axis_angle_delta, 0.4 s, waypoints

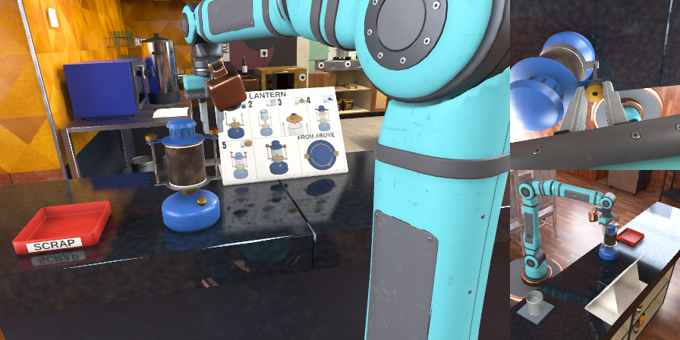R 627 -33 1035, 0 0 -100, -25 -97 0, 23. Camera -83 282 1224, 80 -48 -36, -53 -85 -3

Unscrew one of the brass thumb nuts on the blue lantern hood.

position: 0.0 0.1 0.0; rotation: 0.05 0.42 -0.91 0.1; gripper: 3.4
